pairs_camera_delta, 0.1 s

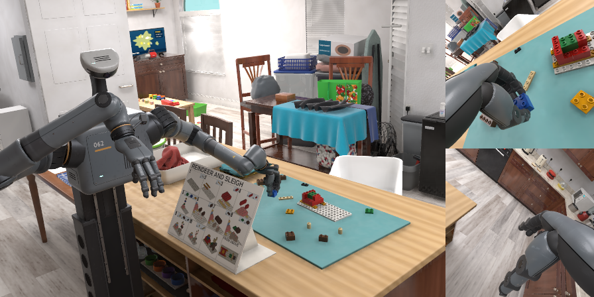R -209 97 1259, 8 95 30, 63 19 -76, 96, tips 17 -13 122, 29 106 123, 6 107 125, -18 107 121. L 213 182 1982, 7 95 30, -52 30 -80, 26, tips 17 -26 123, 26 -69 124, 6 -68 125, -13 -40 62. Base. Camera 862, -8 -95 -30

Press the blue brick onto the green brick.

R: position x=+0 y=+0 z=+0 thumb thumb_x=+0 thumb_y=+0 thumb_z=+0 | L: position x=+51 y=-16 z=-11 rotation rx=+0.6 ry=+7.7 rz=+2.2 grip=-15 thumb thumb_x=+3 thumb_y=-26 thumb_z=-9 index index_x=-1 index_y=+14 index_z=-4 middle middle_x=+0 middle_y=+14 middle_z=-6 ring ring_x=+0 ring_y=+0 ring_z=-2 | base forward=+0 left=+0 turn_left=+0.0
